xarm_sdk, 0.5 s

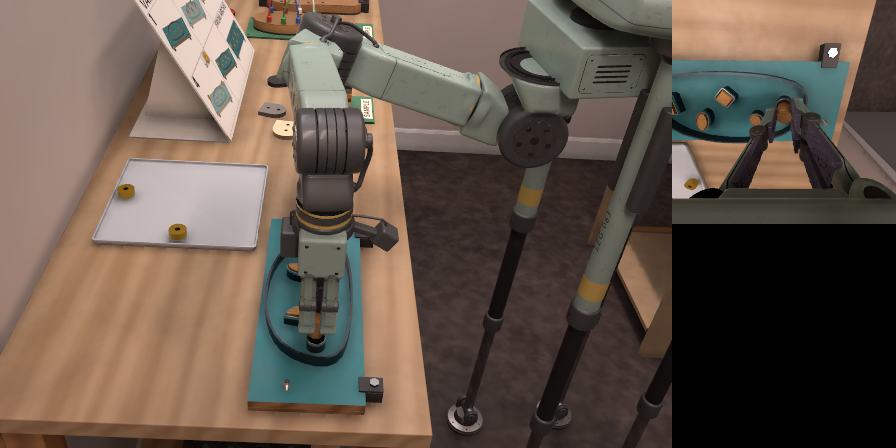R 622 326 76, 0 0 -100, 17 99 0, 18. Base. Camera 740 935 687, -17 -78 -60, -98 17 6
arm.set_servo_cartesian([621.5, 326.2, 76.4, 180.0, 0.2, 170.1])
arm.set_gripper_position(126)
base.move(0.0, 0.0, 0.0)

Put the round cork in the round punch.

arm.set_servo_cartesian([620.9, 326.8, 64.2, 180.1, -0.2, 170.2])
arm.set_gripper_position(58)
base.move(-0.2, -0.1, 0.0)
